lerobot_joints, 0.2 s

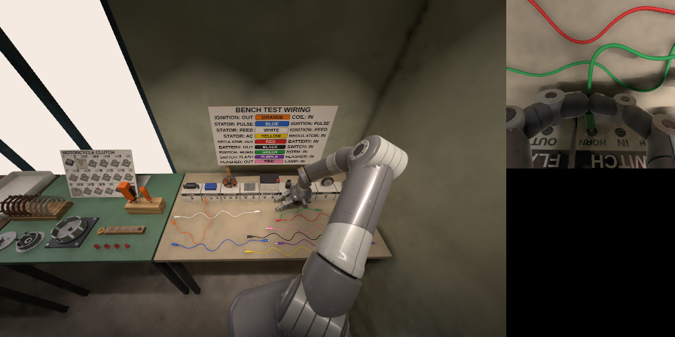R joints 50 55 30 101 -54 35 -80, 577 -252 36, 11 -1 -99, 22 98 2, 0, tips 0 -14 158, 30 112 166, 0 7 160, -30 113 166. Torso joints 832. Base. Camera 21 138 907, 71 -17 -68, -23 -97 0
{"j1.pos": 50.1, "j2.pos": 55.0, "j3.pos": 29.6, "j4.pos": 100.9, "j5.pos": -54.1, "j6.pos": 34.9, "j7.pos": -79.6, "grip.pos": 0, "thumb_x.pos": 0.0, "thumb_y.pos": -13.9, "thumb_z.pos": 157.9, "index_x.pos": 30.3, "index_y.pos": 112.0, "index_z.pos": 166.2, "middle_x.pos": 0.0, "middle_y.pos": 7.0, "middle_z.pos": 160.2, "ring_x.pos": -30.3, "ring_y.pos": 113.0, "ring_z.pos": 166.4, "t1.pos": 831.9, "forward.pos": 0.0, "left.pos": 0.0, "turn_left.pos": 0.0}

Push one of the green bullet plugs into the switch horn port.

{"j1.pos": 50.0, "j2.pos": 55.9, "j3.pos": 30.2, "j4.pos": 99.4, "j5.pos": -54.4, "j6.pos": 36.0, "j7.pos": -82.1, "grip.pos": 0, "thumb_x.pos": 0.0, "thumb_y.pos": -10.7, "thumb_z.pos": 156.0, "index_x.pos": 30.3, "index_y.pos": 112.1, "index_z.pos": 166.1, "middle_x.pos": 0.0, "middle_y.pos": 1.2, "middle_z.pos": 156.9, "ring_x.pos": -30.3, "ring_y.pos": 112.8, "ring_z.pos": 165.8, "t1.pos": 831.9, "forward.pos": 0.0, "left.pos": 0.0, "turn_left.pos": 0.0}
